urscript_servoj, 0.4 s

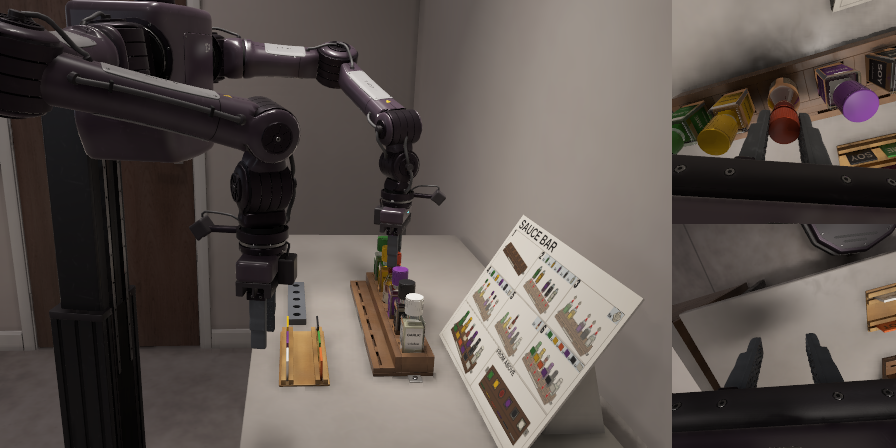R joints 97 88 -113 122 -76 -9 124, 336 -374 1056, 0 0 -100, 1 100 0, 44. L joints 90 21 -114 81 -66 3 -40, 518 104 1008, 0 0 -100, -19 -98 0, 27. Torso joints 916. Base. Camera 501 -1122 1432, -9 96 -27, 99 10 3
servoj([1.6895, 1.5354, -1.9744, 2.1305, -1.3239, -0.1504, 2.1574]) # right
rq_move(154) # right
servoj([1.5700, 0.3702, -1.9948, 1.4111, -1.1466, 0.0609, -0.7056]) # left
rq_move(191) # left
set_torso([0.916])
set_base([0.000, 0.000, 0.0000])

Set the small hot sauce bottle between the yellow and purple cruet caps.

servoj([1.6893, 1.5341, -1.9745, 2.1292, -1.3238, -0.1498, 2.1576]) # right
servoj([1.5687, 0.3685, -1.9955, 1.4090, -1.1470, 0.0615, -0.7059]) # left
rq_move(157) # left
set_base([0.000, 0.000, -0.0002])
